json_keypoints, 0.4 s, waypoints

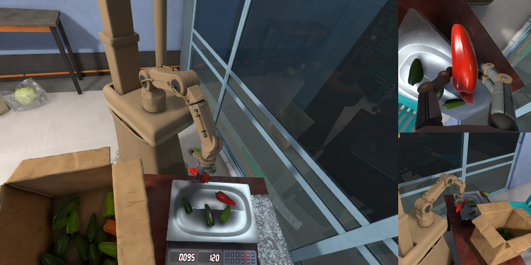R 434 -49 147, 0 0 -100, -6 100 0, 33, tips 0 -24 122, 10 24 123, -10 23 123. Camera 606 -394 825, -38 56 -73, 73 67 14
{"arm": {"points": [433.8, -49.4, 267.3, 435.7, -75.4, 147.2, 432.5, -22.6, 147.4], "thumb": [0.0, -24.2, 121.8], "index": [9.7, 23.7, 122.9], "middle": [-9.7, 22.6, 123.0]}}

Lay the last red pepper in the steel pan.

{"arm": {"points": [480.8, -98.3, 290.9, 488.6, -115.5, 170.9, 472.5, -80.9, 170.9], "thumb": [0.0, -15.8, 119.6], "index": [9.7, 16.3, 121.5], "middle": [-9.7, 17.1, 122.0]}}
